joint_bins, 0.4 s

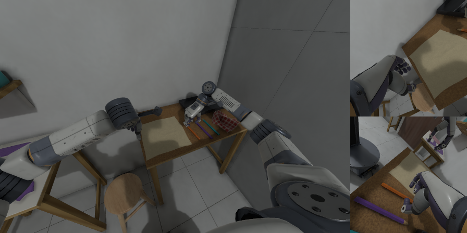R joints 55 51 -42 77 101 -95 -76, 545 -324 49, 0 0 -100, -10 99 0, 21, tips 16 21 107, 17 71 107, 6 43 74, -10 40 66, -21 39 60. L joints 77 17 -73 108 45 -98 73, 529 -30 124, 1 0 -100, -99 12 -1, 43, tips 15 -18 124, 21 -76 125, 4 -76 125, -12 -77 122, -28 -79 109. Torso joints 518. Camera 129 -34 520, 71 -31 -63, -40 -92 0

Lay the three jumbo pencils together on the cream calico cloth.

123 126 127 126 125 133 123 54 128 128 128 128 128 128 128 128 129 128 128 128 128 128 128 113 135 118 149 116 130 136 118 128 128 128 128 128 128 128 128 128 128 128 128 128 128 128 128
